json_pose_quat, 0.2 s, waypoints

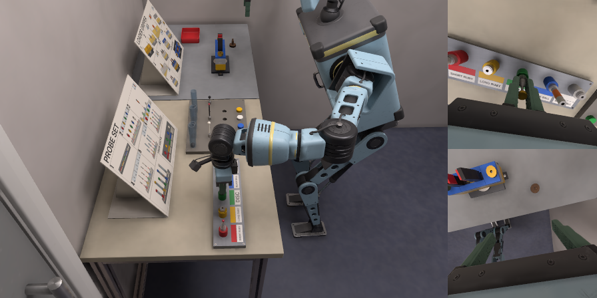R 380 -441 218, 0 0 -100, 0 -100 0, 110. L 510 524 52, 0 0 -100, 8 -100 0, 14. Base. Camera 516 1237 935, -1 -71 -70, -100 2 0
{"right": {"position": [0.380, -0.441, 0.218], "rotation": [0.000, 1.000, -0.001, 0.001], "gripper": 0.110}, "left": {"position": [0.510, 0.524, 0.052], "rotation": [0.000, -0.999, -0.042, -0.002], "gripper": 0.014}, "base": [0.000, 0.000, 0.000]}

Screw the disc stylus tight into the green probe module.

{"left": {"position": [0.510, 0.524, 0.051], "rotation": [0.000, -0.999, -0.032, -0.002], "gripper": 0.000}}
